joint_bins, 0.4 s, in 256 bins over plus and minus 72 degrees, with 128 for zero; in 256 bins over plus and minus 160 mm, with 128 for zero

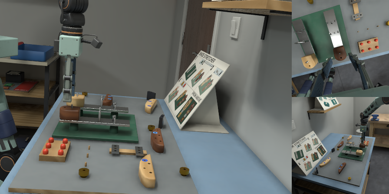R joints 18 46 -4 82 3 52 -45, 572 -207 947, 0 0 -100, 37 -93 1, 65. Torso joints 414. Base. Camera 1092 -1145 1229, -26 93 -25, 95 30 10

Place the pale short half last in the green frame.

128 127 128 128 128 129 128 121 128 128 128 128
